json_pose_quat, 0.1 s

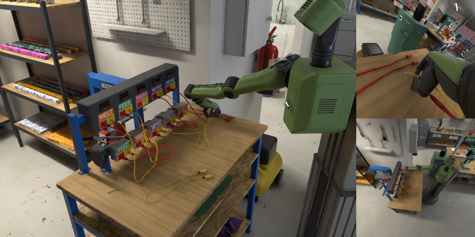R 351 -583 28, -13 -4 -99, -99 7 13, 0, tips 18 35 106, 19 56 108, 6 45 63, -10 43 56. Base. Camera 494 965 855, 4 -88 -47, -100 -2 -3
{"arm": {"position": [0.351, -0.583, 0.028], "rotation": [0.062, 0.681, -0.729, -0.030], "gripper": 0.000, "thumb": [0.018, 0.035, 0.106], "index": [0.019, 0.056, 0.108], "middle": [0.006, 0.045, 0.063], "ring": [-0.010, 0.043, 0.056]}, "base": [0.000, 0.000, 0.000]}

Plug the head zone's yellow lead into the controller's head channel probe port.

{"arm": {"position": [0.352, -0.600, 0.028], "rotation": [0.092, 0.693, -0.715, 0.017], "thumb": [0.019, 0.046, 0.101], "index": [0.021, 0.045, 0.101]}}
